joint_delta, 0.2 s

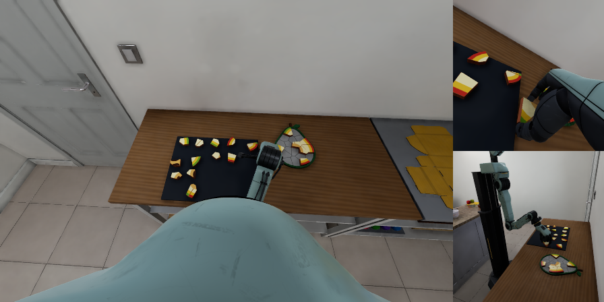R joints 19 1 124 1 -89 0, 528 -132 910, 0 1 -100, 95 -31 -1, 34, tips 20 20 148, 20 93 150, 8 54 76, -13 52 67. Torso joints 665. Base. Camera 100 5 1632, 55 4 -83, 7 -100 0

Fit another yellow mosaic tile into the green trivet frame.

R518560426433512586485t501513498i501488498m500500501r500500500 B500500500
